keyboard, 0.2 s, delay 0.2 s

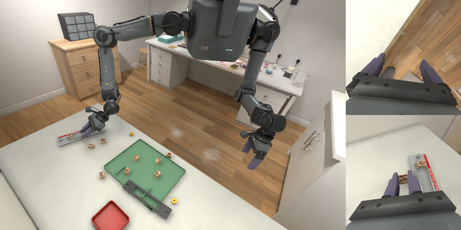R -425 704 652, -69 59 -41, -57 -11 81, 25. L 406 603 473, -11 99 -8, 15 10 98, 94. Base. Camera 1580, 6 63 78, 100 -10 0

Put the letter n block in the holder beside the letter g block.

R> a24 f4 w11 x4
